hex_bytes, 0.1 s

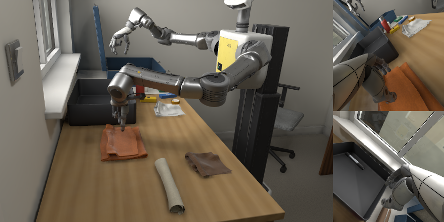R -258 268 1621, 0 100 0, -94 0 -33, 39, tips 14 23 134, 26 78 135, 7 78 135, -11 43 71. L -168 490 1085, 0 100 2, 23 2 -97, 63, tips 12 -11 134, 26 -90 135, 7 -90 135, -11 -43 71. Base. Camera 551, 2 36 93, 100 -5 0

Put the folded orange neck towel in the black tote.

8008008008008008009F28008008008008008008008008008008008007FD80284F8037F680F637800800800800800800800800800800800800800800800
